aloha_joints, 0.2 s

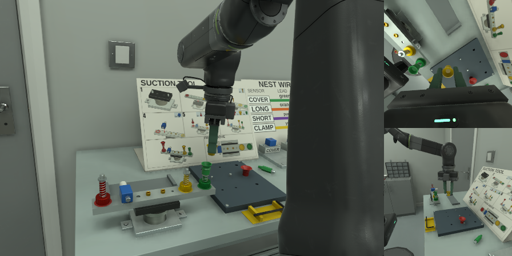R joints 4 29 75 -1 75 115, 557 -98 136, 1 -1 -100, 88 -48 1, 27. Torso joints 374. Base. Camera 18 194 364, 88 -38 -29, -37 -92 7
[0.062, 0.499, 1.317, -0.009, 1.318, 2.009, 0.24, 0.374, 0.000, 0.000, 0.000]

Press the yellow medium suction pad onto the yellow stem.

[-0.019, 0.402, 1.379, -0.006, 1.359, 2.089, 0.00, 0.374, 0.000, 0.000, 0.000]
